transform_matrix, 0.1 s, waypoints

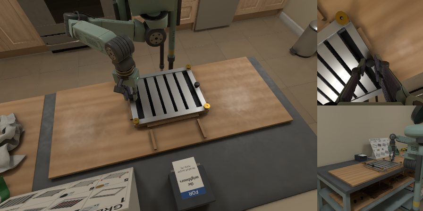R 558 -177 949, 0 0 -100, -52 -86 0, 23. Base. Camera 1026 -164 1556, -54 12 -84, 24 97 -1
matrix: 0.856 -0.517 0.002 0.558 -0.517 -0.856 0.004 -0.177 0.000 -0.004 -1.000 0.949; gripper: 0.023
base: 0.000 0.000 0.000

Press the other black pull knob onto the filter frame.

matrix: 0.848 -0.529 0.005 0.558 -0.529 -0.848 0.005 -0.177 0.002 -0.007 -1.000 0.941; gripper: 0.014
